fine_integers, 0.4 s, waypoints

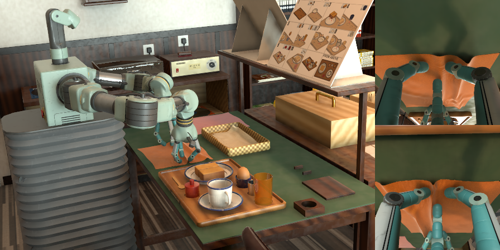R 387 -313 17, 2 25 -97, -84 53 12, 29, tips 0 -22 146, 18 12 146, -20 12 147. L 399 -122 18, -1 -26 -97, 89 44 -13, 32, tips 0 24 146, 21 -14 146, -20 -12 147. Base. Camera -202 -2000 702, 32 90 -30, 93 -36 -6
38693,-31264,1710,-14291,26249,3218,2879,0,-2198,14565,1847,1163,14603,-2027,1166,14704,39883,-12231,1809,15656,25490,-3441,3206,0,2356,14642,2115,-1366,14647,-2016,-1180,14699,0,0,0

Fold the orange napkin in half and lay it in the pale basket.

39058,-31628,1003,-14274,26319,3269,769,0,-1054,14237,500,319,14070,-392,174,14014,40351,-12006,923,15639,25559,-3440,2020,0,1757,14688,1578,-889,14621,-1546,-894,14692,-4,2,4
